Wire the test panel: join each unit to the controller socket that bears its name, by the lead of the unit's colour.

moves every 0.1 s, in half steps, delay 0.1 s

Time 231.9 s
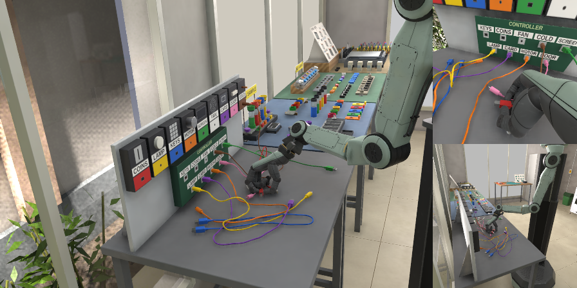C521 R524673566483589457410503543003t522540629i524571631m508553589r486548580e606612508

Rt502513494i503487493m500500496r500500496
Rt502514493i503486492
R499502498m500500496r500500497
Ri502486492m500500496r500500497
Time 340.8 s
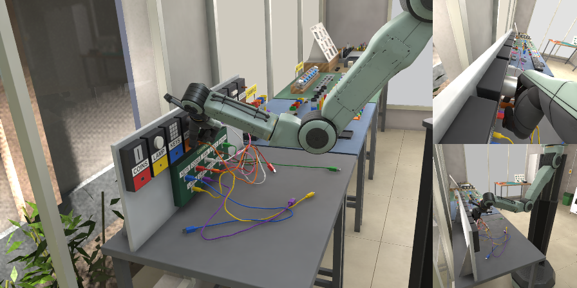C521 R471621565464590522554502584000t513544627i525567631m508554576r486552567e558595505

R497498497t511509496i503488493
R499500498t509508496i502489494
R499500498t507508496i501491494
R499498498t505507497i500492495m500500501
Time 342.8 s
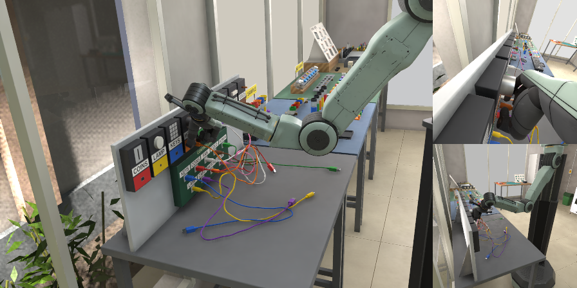C521 R472621564463590522554501584006t522538628i524574630m508553586r487549577e559596504

R516502492r500500502
R520502489
R518502490
R512502493
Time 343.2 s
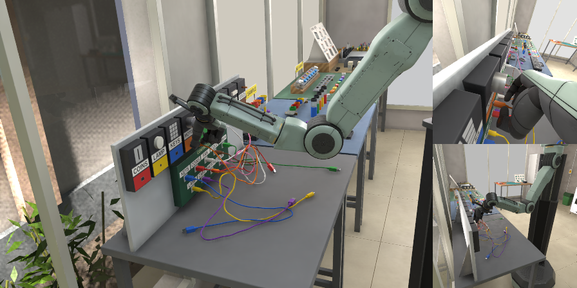C521 R476621562463590522554501584005t522539628i524574631m508552589r487549579e562598503

hold
hold
hold
Rt500503500i500497500
Rt500504500i500495500
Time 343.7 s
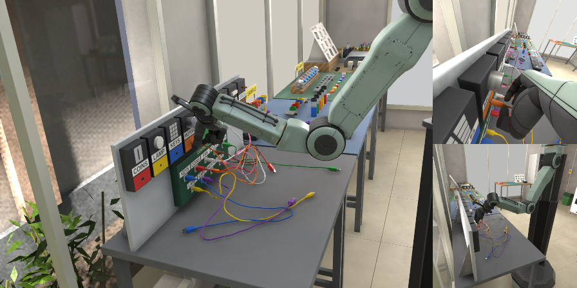C521 R477622562463590522554501584005t522539628i524574631m508552589r487549579e564599503

Rt500504500i501495500
Rt500503500i501495500
Rt500498500i501495500
Rt500497500i500495500
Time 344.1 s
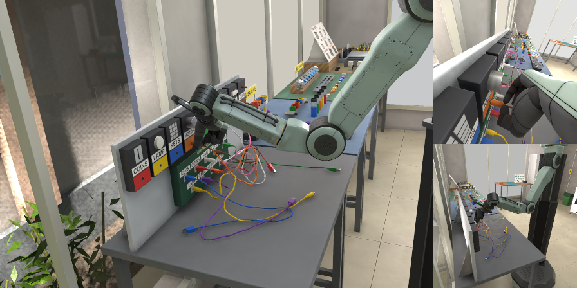C521 R477622562463591522554501584000t522543629i525568631m508552589r487549580e564599503

Rt501503498i501497498
Rt502512495i502491494m500500497r500500497
Rt502519490i503485489m500500496
Rt503520489i504482487m500500496r500500496
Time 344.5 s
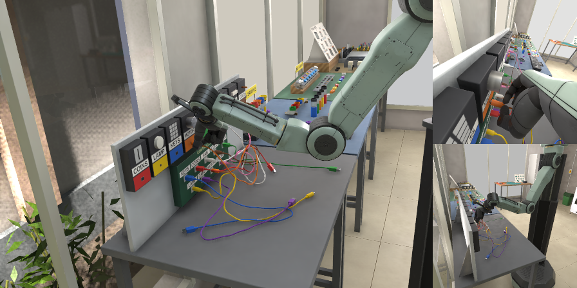C521 R477622562463591522554501584000t522542628i525567631m508552587r487549577e564599503

Rt503521489i504480487m500500496r500500497
Rm500500496r500500497
Rt503517492i503486492m500500496r500500497
Rt503517491m500500496r500501497
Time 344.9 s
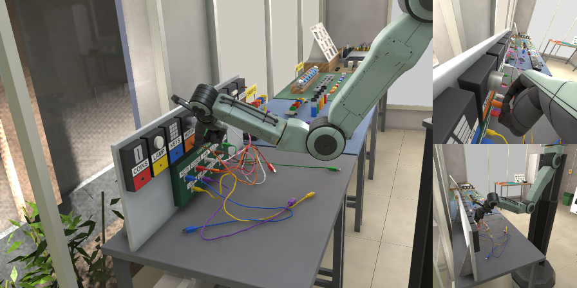C521 R477621562463590522554501584000t522548627i526561628m508552581r487549573e564599503

Rt503517491i503485491m500500496r500501497
Rt503518490m500500497r500501497
Rr500501497
R500500500t502512493i502490494m500500501r500500501
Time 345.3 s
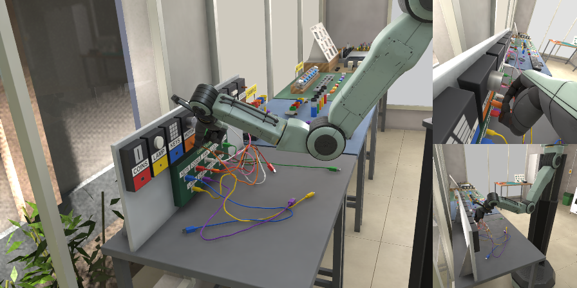C521 R477621562463590522554501584000t522548628i526561629m509552577r487550570e564599503

Rt501500498i500502499m499500507r500499506
Rt500491500i498513501r500499507
Rt500489501i498514502m500500505r500499507
Rm500500503r500499505
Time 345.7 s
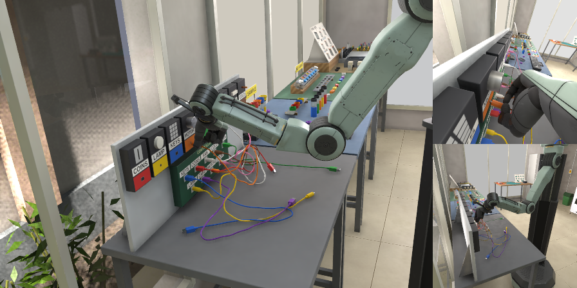C521 R477622562463591522554501584002t522541627i524572630m508552584r487549576e564599503

Rt500496501m500500503
Rt500500501m500500503
Rm500500503
hold
Rm500501502
R502502499
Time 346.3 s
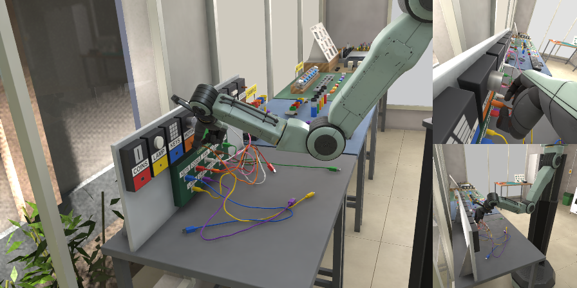C521 R477621562463591522554501584007t522538629i524576631m508552589r487548579e564599503

R502506499
R500506500
R500506500
hold
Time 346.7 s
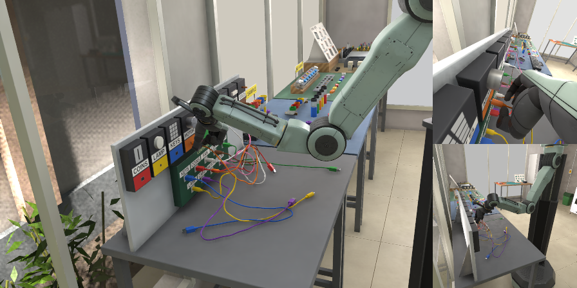C521 R477623562463591522554501584007t522538629i524576631m508553590r487548579e564599503

hold
hold
R500502500
R502504499
R502506499
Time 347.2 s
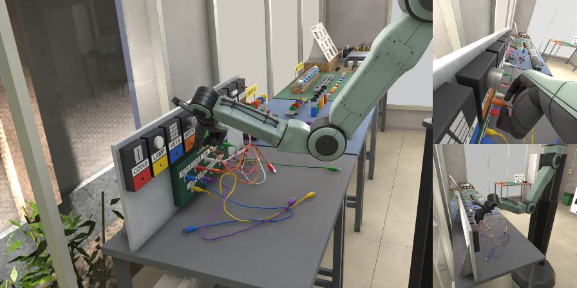C521 R477623562463591522554501584007t522538629i524576631m508553590r487548579e565600503

R500506500
hold
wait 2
Rt500503500i500497500
Rt500504500i500496500
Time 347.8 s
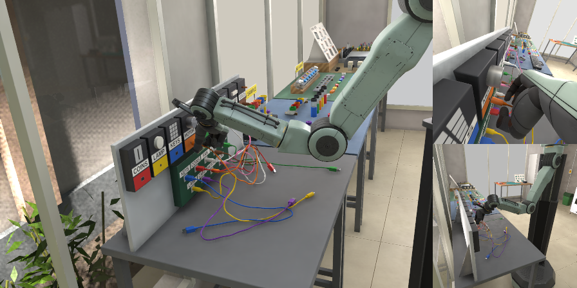C521 R477624562463590522554501584007t522538629i524576631m508553590r487548579e565600503

Ri501496500
Rt500503500i501496500
Rt500503500i500496500
Ri500496500
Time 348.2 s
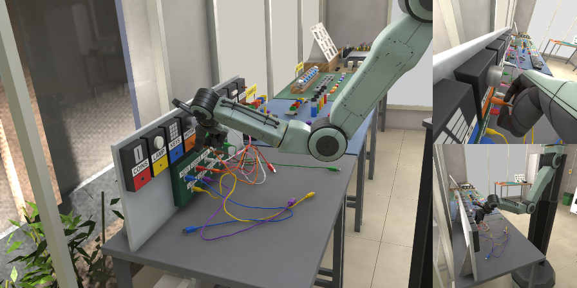C521 R477624562463591522554501584001t522542629i524571631m508553590r487548579e565600503

Rt500498500i500496500
Ri501496500
Rt500501499i500500499
Rt501510496i501494496m500500498r500500499
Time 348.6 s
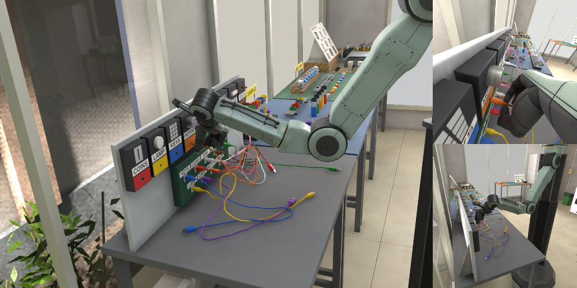C521 R477624562463591522554501584000t522542629i525566631m508553590r487548579e565600503

Rt502517492i502487492m500499496r500500496
Rt502517491i503485491
Ri501485491m500500496r500500496
Rt503517491i500483490m500500496r500500497
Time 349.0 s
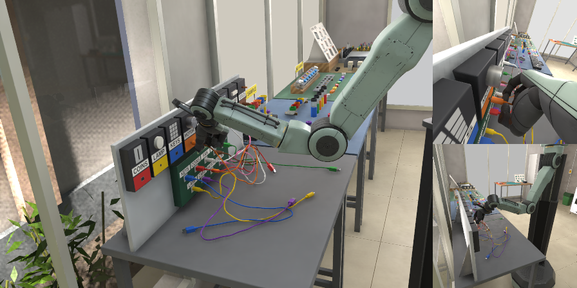C521 R477624562464591522554501584000t522547627i529565630m508552586r487548576e565600503

R499500498i502483489m500500496r500500497
Rm500500496r500501497
Rt503514493i503486492m500500496r500501497
Rt502512494i502487493m500500496r500501497
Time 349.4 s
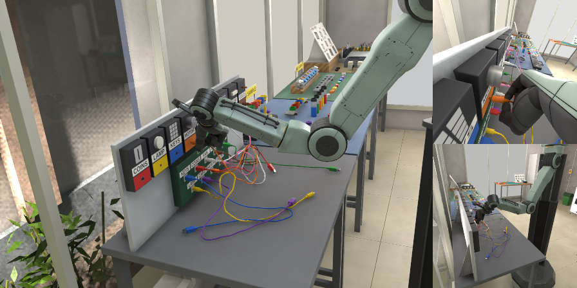C521 R477624562463591522554501584000t522550626i526562629m508552580r487549571e565600503

Rt502508496i502491495m500500497r500501497
Rt501507497i501493496m500501497
Rt502508496i500492495r500501498
Rt502507497i499493496m500502499r500502499
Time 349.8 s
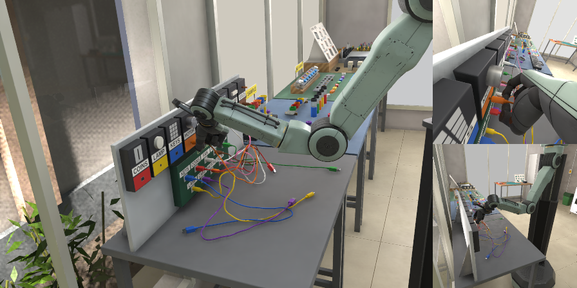C521 R477624562463590522554501584000t521550627i527562630m508553576r487550568e565600503

Rm500501500
Ri498493496
hold
hold
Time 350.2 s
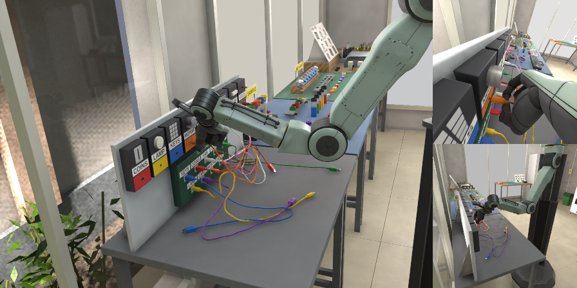C521 R477624562463590522554501584000t522550627i528562630m508554575r487552567e565600503

R500502500
R497506500i500492495
R496506501
R496504501
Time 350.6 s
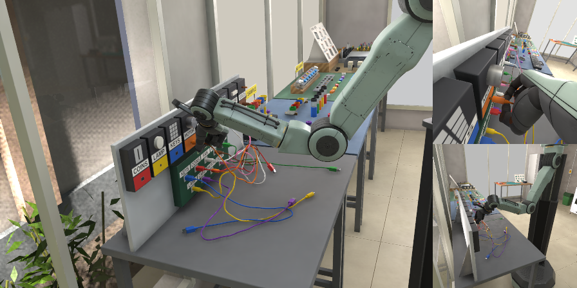C521 R477625562463590522554501584000t521550627i525562630m508554575r487552567e565600503

R496502501t503509495i502490494
R495500504t503507496i502492495
R497500503
Rt502508496
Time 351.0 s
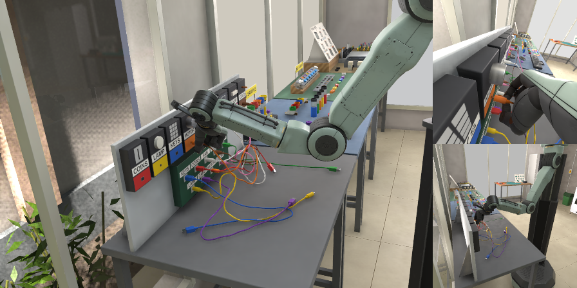C521 R476626562463590522554501584000t521550627i527562630m508554575r487552567e564599503

Rt503510495i501490494
Rt503512494i501488493
hold
R498498501t503508496i502493495m500498503r500498503
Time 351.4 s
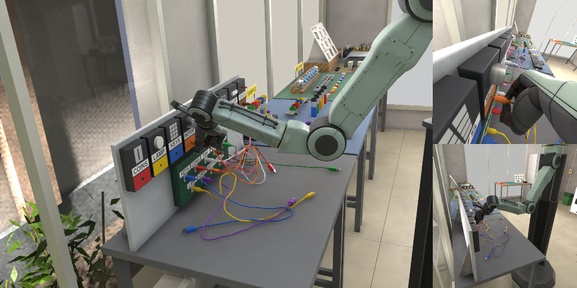C521 R476626562463590522554501584000t520550627i525562630m508554575r487552567e564599503

Rt502500499i500501498m500496507r500498506
R497498503t502495501i499506500m500500510r500497510
R494496502m500502510r500499507
R494494502t502495502i499504501m500500506r500499506
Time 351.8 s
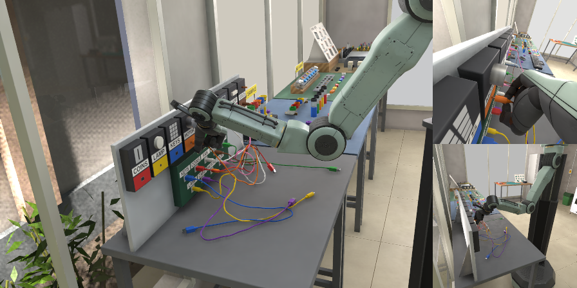C521 R475625562463590522554501584000t522547628i525566630m508552584r487549576e563599503

R494494502t500498501m499501506
R494494502m499501506
R493494501
Rm500500503
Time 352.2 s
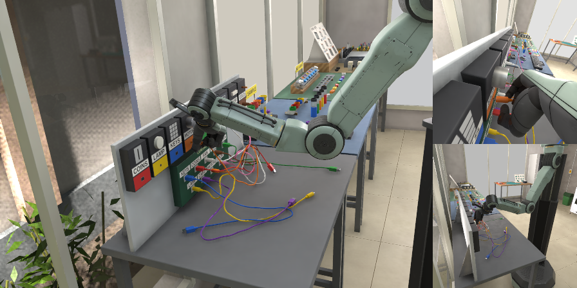C521 R475624563463590522554502584000t522544629i524571632m508553591r487548580e563599503

Ri501496498
R494498499500500500500i501495497m500500501
hold
Rt500502499i500496497m500499498
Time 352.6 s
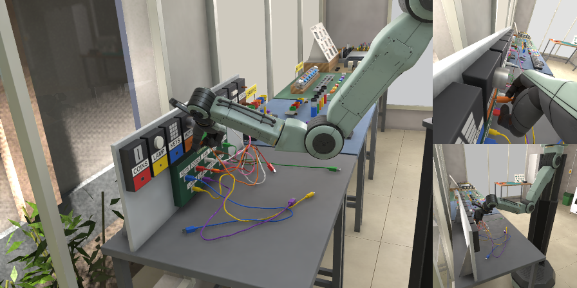C521 R475624563463590522554502584000t522544629i524572632m508553593r487548580e562598503

R497500500t500505499i500497498m500499497
R497504500
R497506500t500503500i500498499m500500499
R497504500t500498500
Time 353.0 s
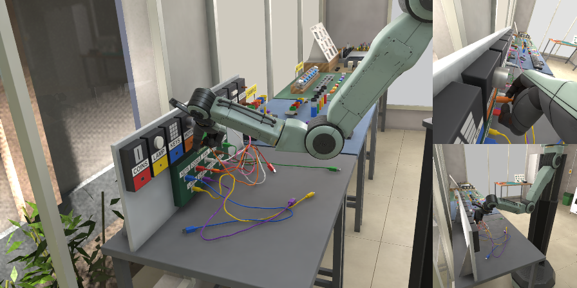C521 R475625563463590522554502584000t522548628i524571631m508552590r487548580e563599503

R497502500t501506496i502491495m500500498r500500498
Rt502514492i503484491m500500496r500500496
Rt503518489i504481488m500500496
Rm500500496r500500496
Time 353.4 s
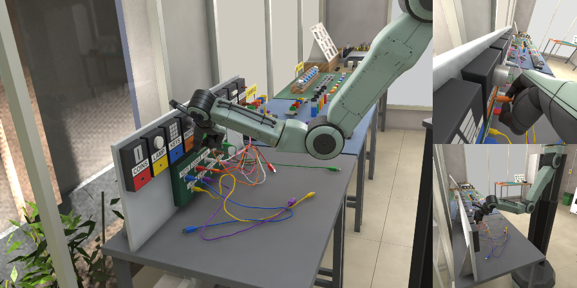C521 R475625563463590522554502584000t522551627i525566629m508553587r487548578e563599503

Rt503516491i503484490m500500496r500500497
Rr500500497
Rt504516491m500500497r500501497
Ri503484490m500500497r500501497
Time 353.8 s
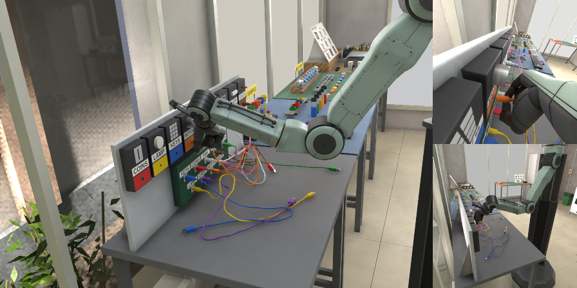C521 R475625562463590522554502584000t522552627i526564629m508554581r487548573e563599503

Rt504517490m500500497r500501497
Rm500500497r500501497
Rm500500497
Rr500501498
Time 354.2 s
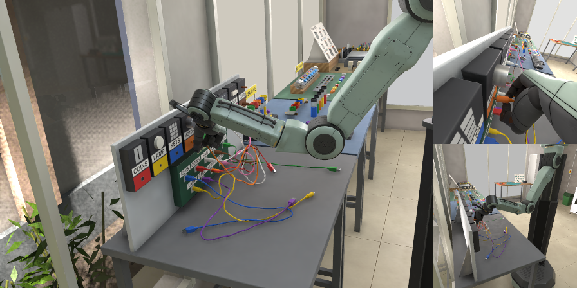C521 R475625562463590522554502584000t521552627i525564629m508554577r487550569e563599503

Rr500502499
hold
hold
R497502500
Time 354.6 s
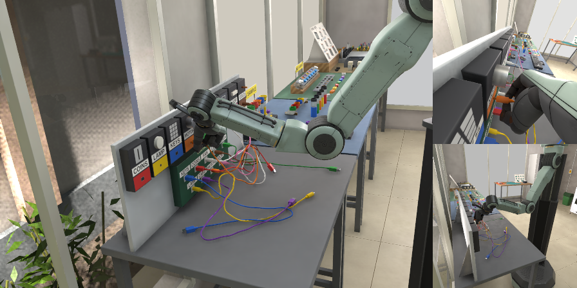C521 R475625563463590522554502584000t521552627i525564629m508554576r487552567e563599503

R497504500
hold
hold
R500500500
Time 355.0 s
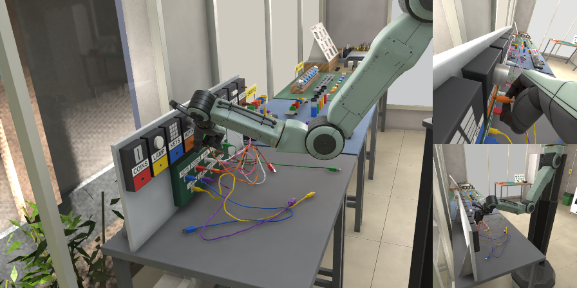C521 R475625562463590522554502584000t521552627i525564629m508554576r487552567e563599503

hold
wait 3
R497502500
R496504501
R494504502
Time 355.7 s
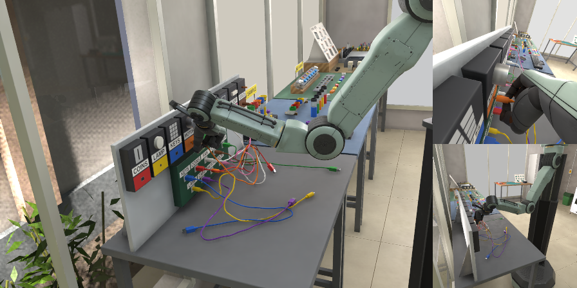C521 R475626562463590522554502584000t521552627i525564629m508554576r487552567e563599503

R493502501
R493502501
R494502502
R494500502
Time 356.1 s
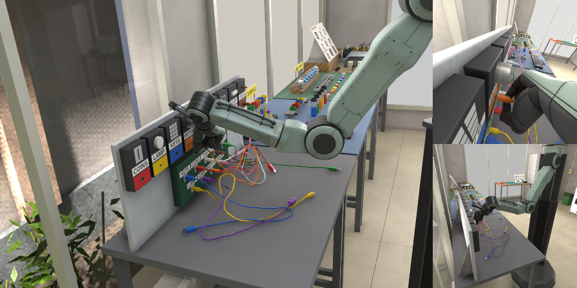C521 R474626562463590522554502584000t521552627i525564629m508554576r487552567e563598503

R494500502
hold
hold
R494498499
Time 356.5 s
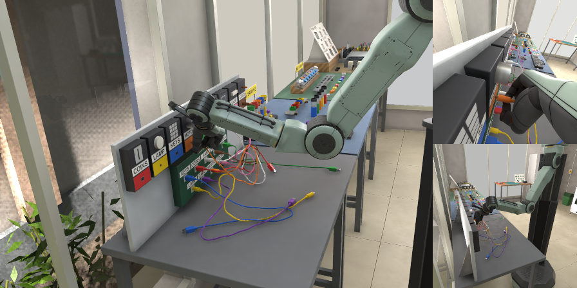C521 R474626562463590522554502584000t521552627i525564629m508554576r487552567e562598503

R493494498
hold
R495500504
R497506505
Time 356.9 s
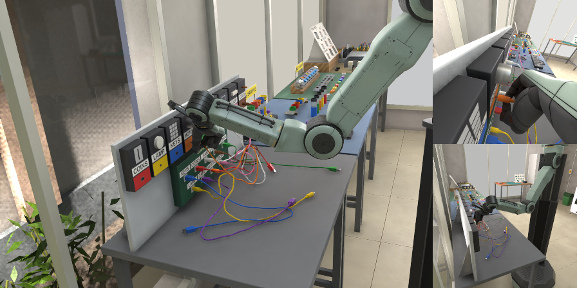C521 R474626562463590522554502584000t521552627i525564629m508554576r487552567e562598503

R498510507
R498508507
hold
R496498501
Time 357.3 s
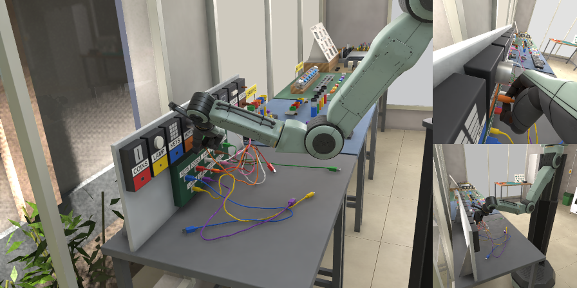C521 R474627563463590522554502584000t521552627i525564629m508554576r487552567e563598503

R493496498
hold
R496498501
hold
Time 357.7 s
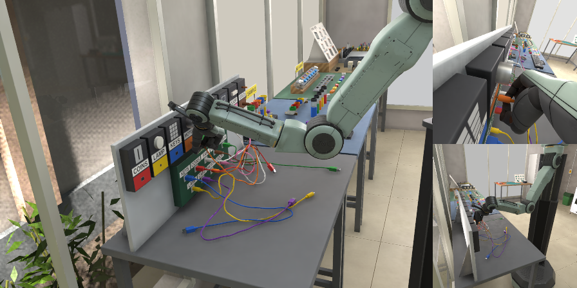C521 R473626563463590522554502584000t521552627i525564629m508554576r487552567e562598503

hold
R494500502
R491500502
R490500503
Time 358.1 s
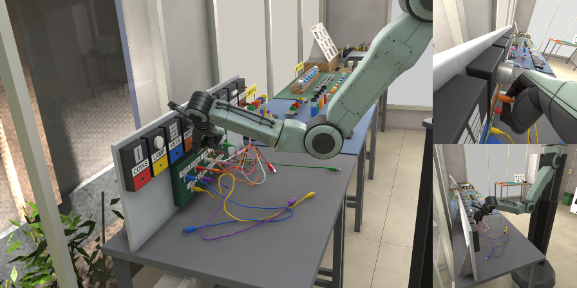C521 R473626563463590522554502584000t521552627i525564629m508554576r487552567e562598503

R490500503
hold
R493500504
hold
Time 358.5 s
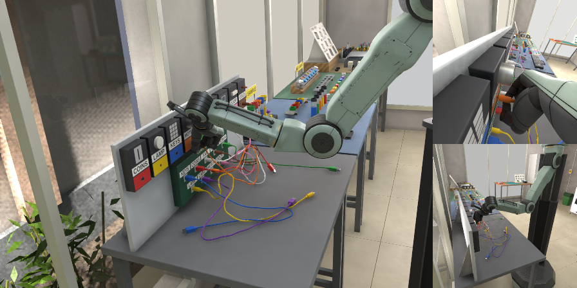C521 R473626563463590522554502584000t521552627i525564629m508554575r487552567e561598503

hold
R491502505
R487502506
R485502507
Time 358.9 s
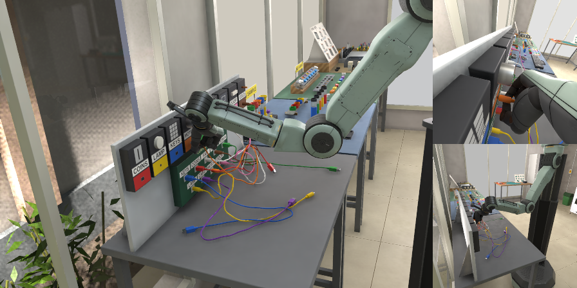C521 R472626563463590522554502584000t521552627i525564629m508555575r487552567e561597503

R484502506
R482502507
R481502508
hold
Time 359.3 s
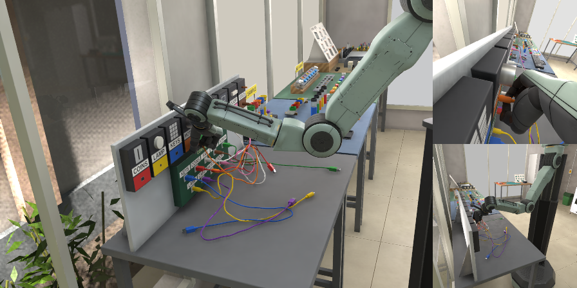C521 R472626563463590522554502584000t521552627i525564629m508555575r487552567e560597504

hold
R485500504
R485500504499500496500
hold
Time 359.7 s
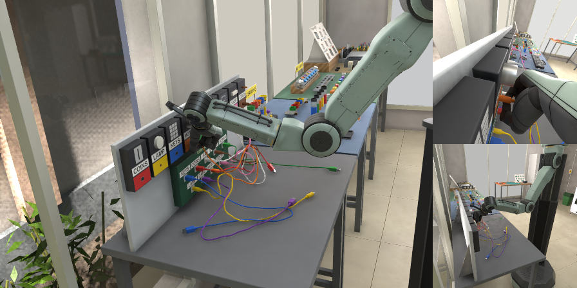C521 R472626563463590522554502584000t521552627i525564629m508555575r487552567e560597504

hold
R490500503
R494500502
R497500500
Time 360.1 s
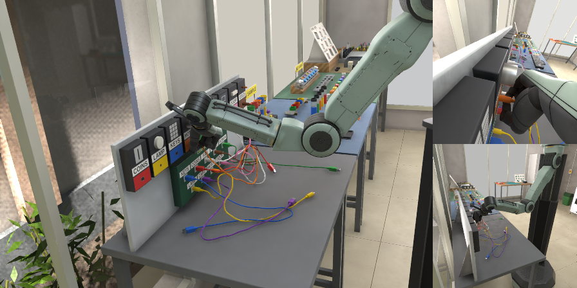C521 R472626563463590523554501584000t521552627i525564629m508555575r487552567e560597504

R500500497
R502500499
hold
hold
R497502500
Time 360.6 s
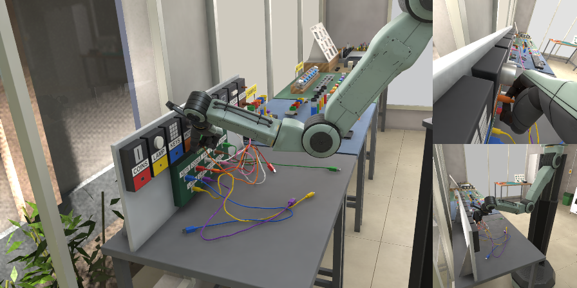C521 R472626563463590522554501584000t521552627i525564629m508554576r487552567e561597504

hold
Rt503509494i502491494m500500502r500499502
Rt502494500i500504499m500498508r500497507
Rt501484503i498514501m500499509r500499508
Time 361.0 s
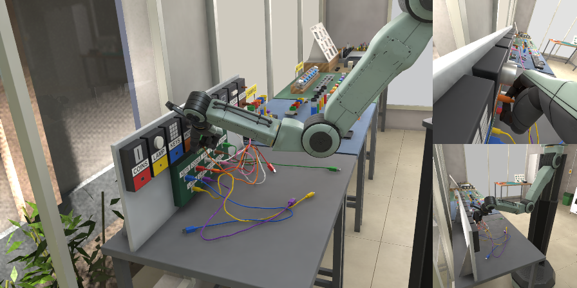C521 R472626563464590522554501584000t521552627i525564629m508554576r487552568e561597504

Rt500483502i498514501m500499511r500499507
Rm500500509r500499506
Rt500496500m500501509
Rm500501507
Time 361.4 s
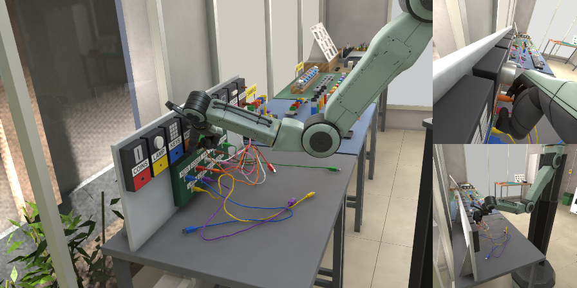C521 R472626562464590522554501584011t522534628i523578630m508551587r487549579e560597503

Rm500502506
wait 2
Rm499503505
hold
R499506506
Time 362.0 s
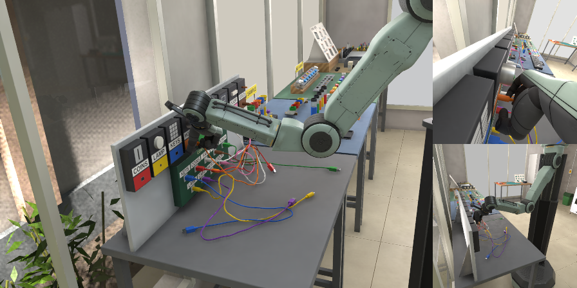C521 R472625562464590523555501584012t522534629i523579630m508552590r487549580e560597503

R501502507
R502498506
R507494505
R510488502
R513484500m500502502
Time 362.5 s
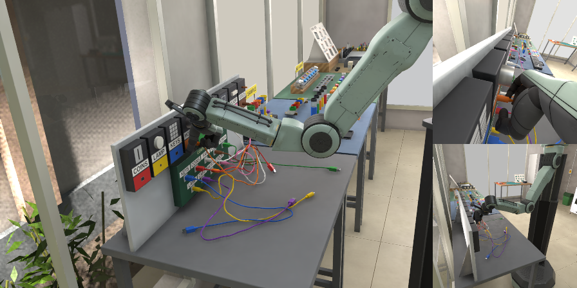C521 R473624562464591523555501584013t522534629i523579630m508553592r487549580e561597503

R521478493
R527474488m500500498
R530472483
R532476482m500499498
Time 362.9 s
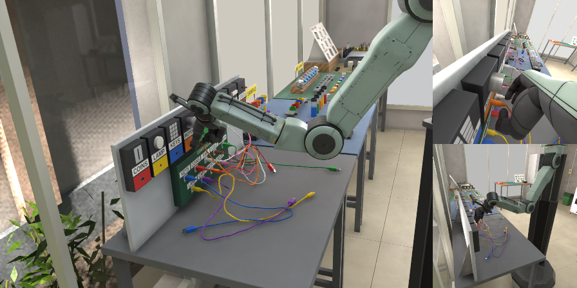C521 R477620561464591522554501584013t522534629i523579630m508554593r487549580e563599503

R525482487m500499498
R518488493m500499498
hold
R502500499
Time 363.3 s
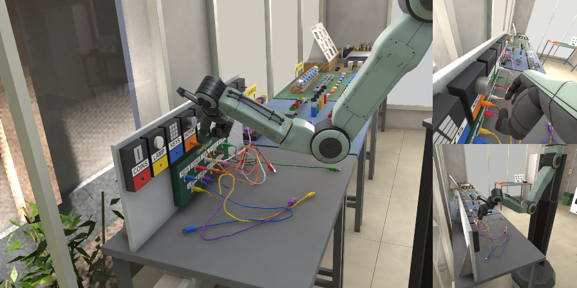C521 R483615558464591522554501584012t522534629i523579630m508553590r487549580e566601501

hold
hold
R499502486500496500500
R496508470501490502500
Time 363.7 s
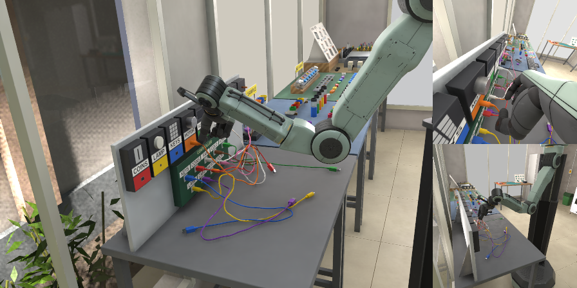C521 R483615558464591522554501584012t522534629i523579630m508553590r487549580e566601501

R491514445503484503500
R488518422503478503500
R487526412503474503500
R487532412503472503500
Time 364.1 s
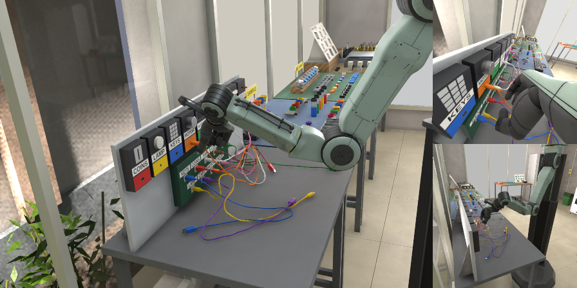C521 R480619544460590518542500591012t522534629i523579630m508553590r487549580e571604496

R491548422501474502500
R492564434500478503500
R495580447500480503500
R496590454498480501500
